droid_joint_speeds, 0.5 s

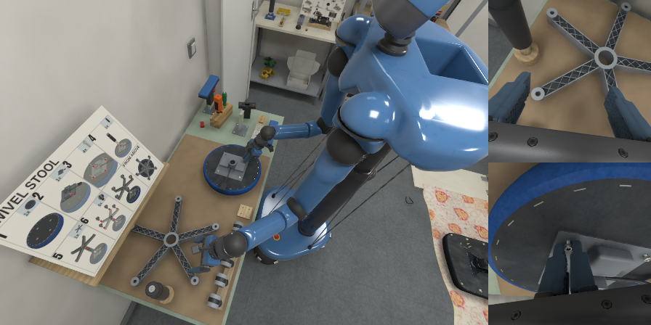R joints -25 -17 112 -1 -70 1, 392 -72 90, 39 17 -91, -41 91 -1, 9. L joints 47 4 111 22 -81 148, 470 513 225, 63 13 -77, 21 -98 0, 94. Torso joints 714. Base. Camera 310 678 1129, 7 -57 -82, -97 -22 7

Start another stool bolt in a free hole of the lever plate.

[0.00, 0.00, 0.00, 0.00, 0.00, 0.00, 0.77, 0.00, 0.00, 0.00, 0.00, 0.00, 0.00, 0.00, 0.000, 0.000, 0.000, 0.000]
